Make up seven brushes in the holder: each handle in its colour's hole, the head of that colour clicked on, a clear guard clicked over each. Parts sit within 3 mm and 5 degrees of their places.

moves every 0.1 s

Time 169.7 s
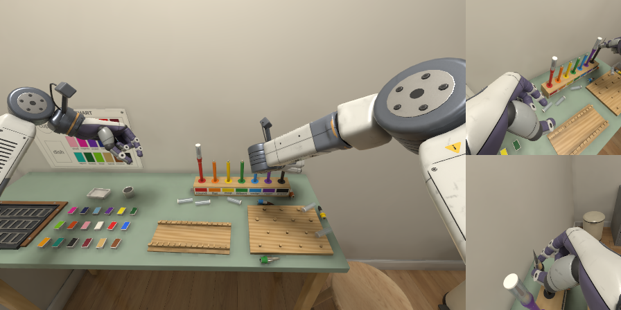C533 R548597395505564577600493500008t518531624i517564627m506544563r490543557l478541551e562522309 L432573362556578474468491406013t515473624i515434626m506457574r490460566l479461560e381581286

Rt498495500i498505499m500500506r500499504l501498505
Rt498500500i498499499m500500506r500499503
R499500498501501501500t498501500m500500505r500497504l500500502
R499501495502502504500m500500502r500498505l500500502e508503501
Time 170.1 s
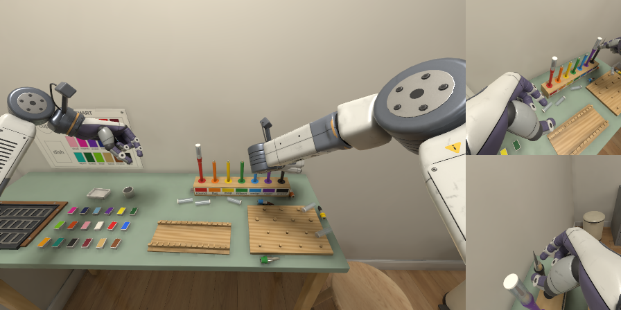C533 R547597394505564577600493499015t516526624i515568625m506544571r490541562l479539556e562522309 L432573362556578474468492406013t515473624i515434626m506457574r490460566l479461560e381581286

R500501492504504508500i500499500m500500502r500499503e518506501
R501502491507506512500m500500502r500500502l500500502e526512502
R501502491509508515500e530517502
R500502492510508516500r500500501l501500502e530520502
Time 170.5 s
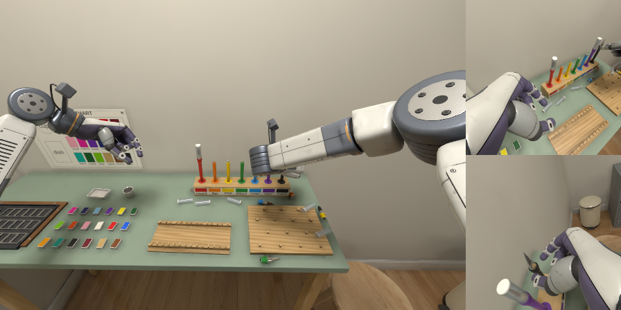C533 R547598391502557582599509491014t515526624i515568625m506543574r490540565l478539558e572526310 L432573362556578474468492406013t515473624i515434626m506457574r490460566l479461560e381581286

R500501492510508516500e523515500
R500502491509508515500
R501502491508508516500
R501502491507509516500
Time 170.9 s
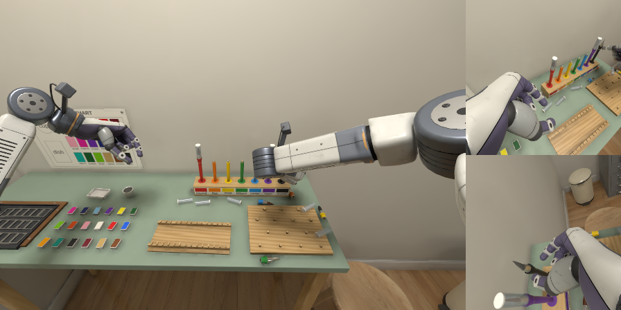C533 R547598388500546589593533482014t515526624i515568625m506543574r490540566l479539559e580531309 L432573362556578474468492406013t515473624i515434626m506457574r490460566l479461560e381581286

R501502492507509516500
R501503492507509516500
R500503492507509517500
R501503492507509517500
